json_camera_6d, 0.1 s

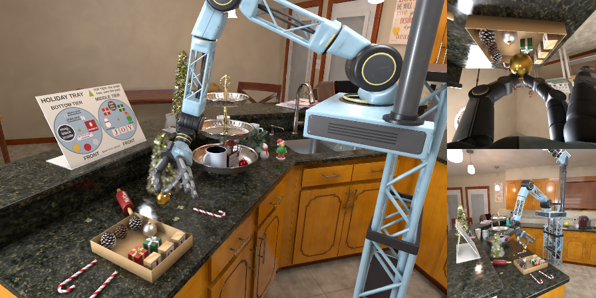R -209 134 1050, -32 87 -38, 89 13 -44, 7, tips 0 -18 175, 30 115 165, 0 13 178, -30 115 165. Base. Camera 681, 1 -94 -35
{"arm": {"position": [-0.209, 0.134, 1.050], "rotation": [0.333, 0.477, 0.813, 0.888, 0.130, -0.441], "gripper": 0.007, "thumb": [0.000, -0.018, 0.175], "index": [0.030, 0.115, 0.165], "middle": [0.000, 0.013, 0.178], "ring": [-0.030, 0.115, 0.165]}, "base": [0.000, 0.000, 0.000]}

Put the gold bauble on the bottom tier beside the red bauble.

{"arm": {"position": [-0.156, 0.109, 1.087], "rotation": [0.449, 0.502, 0.739, 0.784, 0.175, -0.596], "gripper": 0.000, "thumb": [0.000, -0.016, 0.175], "index": [0.030, 0.120, 0.161], "middle": [0.000, 0.011, 0.177], "ring": [-0.030, 0.115, 0.165]}, "base": [0.000, 0.000, 0.000]}
